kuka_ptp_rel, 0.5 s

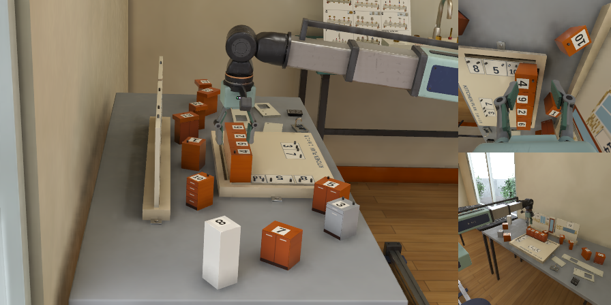R joints 5 96 127 116 -3 -95 -104, 748 -71 111, 1 -5 -100, 99 15 0, 61. Torso joints 662. Camera 896 1551 717, -8 -93 -37, -100 6 5

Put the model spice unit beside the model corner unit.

PTP_REL {A1 -4.97, A2 -0.42, A3 10.6, A4 10.7, A5 -5.51, A6 4.42, A7 -12.86}
GRIP(70.3)
